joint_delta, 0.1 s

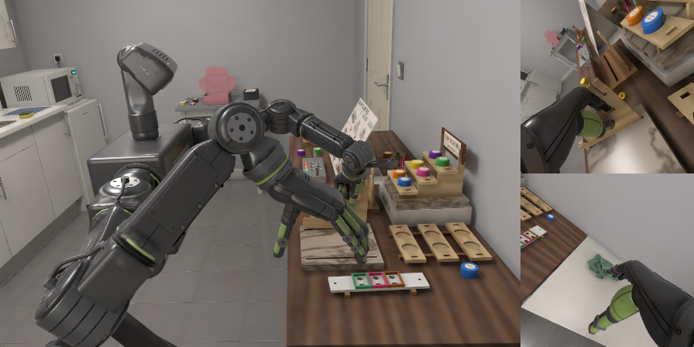R joints 84 82 -43 112 -93 96 -152, 402 -399 334, 0 1 -100, 100 0 0, 96, tips 15 -12 123, 21 106 124, 4 106 125, -13 107 122, -28 104 102. L joints 97 27 -110 77 80 -106 138, 531 251 95, -9 -2 -100, 4 -100 2, 1, tips 15 -40 125, 23 -56 126, 7 -57 125, -10 -43 55, -22 -41 51. Torso joints 379. Base. Camera 379 -964 671, -9 93 -35, 99 7 -7

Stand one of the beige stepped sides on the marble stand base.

R502498501499500502500500 L510469466489508496516499t503482493i499508496m499508496r500500500l501501501 T499
